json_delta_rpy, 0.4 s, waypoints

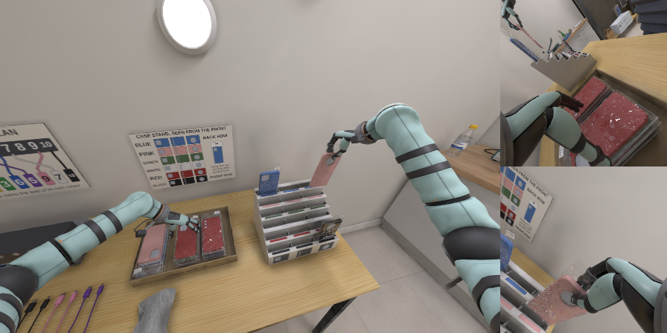R 636 -220 377, 9 17 -98, 94 32 14, 6, tips 13 28 104, 20 47 105, 6 48 105. L 466 306 90, 0 -3 -100, -33 95 -3, 81, tips 13 11 103, 18 -89 104, 3 -89 105. Base. Head 6 32. Camera 109 10 675, 82 9 -57, 11 -99 0

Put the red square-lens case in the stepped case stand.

{"right": {"position": {"x": 2.3, "y": 3.2, "z": -27.9}, "rotation": {"roll": 0.0, "pitch": 0.1, "yaw": -0.5}, "grip": 0.00, "thumb": {"thumb_x": 3.0, "thumb_y": 13.0, "thumb_z": -4.0}, "index": {"index_x": -1.0, "index_y": -6.6, "index_z": -1.6}, "middle": {"middle_x": -0.6, "middle_y": -5.7, "middle_z": -2.5}}, "left": {"position": {"x": 1.1, "y": 0.8, "z": -4.8}, "thumb": {"thumb_x": 0.1, "thumb_y": 0.0, "thumb_z": 0.1}, "index": {"index_x": -0.1, "index_y": 0.4, "index_z": 0.1}, "middle": {"middle_x": 0.1, "middle_y": 0.4, "middle_z": 0.0}}, "head": {"pan": 0.0, "tilt": 0.1}}
